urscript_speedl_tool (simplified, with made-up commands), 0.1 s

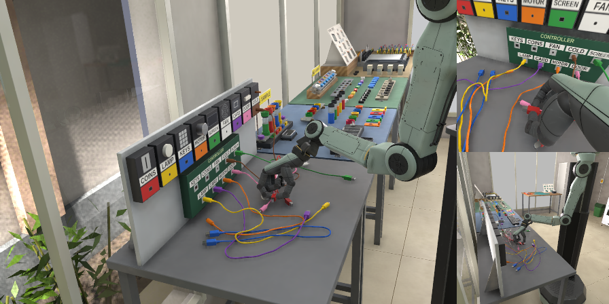R 96 669 1248, -17 88 -43, -90 4 43, 1, tips 22 42 129, 24 69 131, 8 54 76, -14 52 67. Base. Camera 1550, -3 36 93, 100 8 0

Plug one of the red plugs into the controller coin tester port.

speedl(in_tool([0.014, -0.002, 0.001, 0.00, 0.00, 0.00]), a=5)
rq_move(255)
set_thumb([0.000, 0.000, 0.000])
set_index([0.000, 0.000, 0.000])
set_middle([0.000, 0.000, 0.000])
set_ring([0.000, 0.000, 0.000])
set_base([0.000, 0.000, 0.00])
